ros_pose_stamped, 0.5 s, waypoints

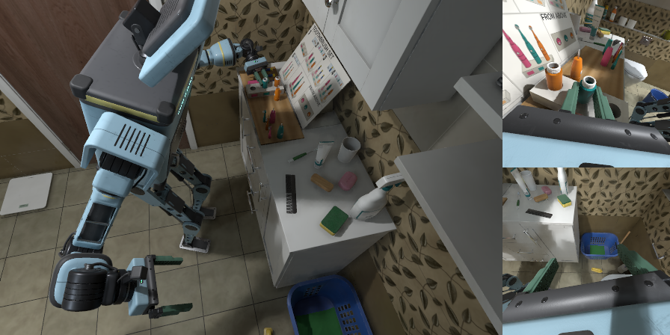R 240 -516 254, 75 26 -61, 47 -86 21, 110. L 354 480 66, 54 -78 -33, -82 -57 0, 27. Base. Camera 416 -622 974, -6 54 -84, 99 13 1
right_pose: {position: {x: 0.2398, y: -0.5158, z: 0.2539}, orientation: {x: -0.857, y: -0.264, z: -0.442, w: 0.014}}
right_gripper: {position: 0.1100}
left_pose: {position: {x: 0.3536, y: 0.4804, z: 0.0661}, orientation: {x: 0.721, y: -0.379, z: 0.514, w: 0.268}}
left_gripper: {position: 0.0267}
base: {forward: 0.0000, left: 0.0000, turn_left: 0.000}

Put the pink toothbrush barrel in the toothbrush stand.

right_pose: {position: {x: 0.2400, y: -0.5156, z: 0.2540}, orientation: {x: -0.857, y: -0.265, z: -0.443, w: 0.014}}
left_pose: {position: {x: 0.3521, y: 0.4829, z: 0.0668}, orientation: {x: 0.722, y: -0.380, z: 0.512, w: 0.268}}
left_gripper: {position: 0.0397}
base: {forward: -0.0001, left: 0.0001, turn_left: 0.000}
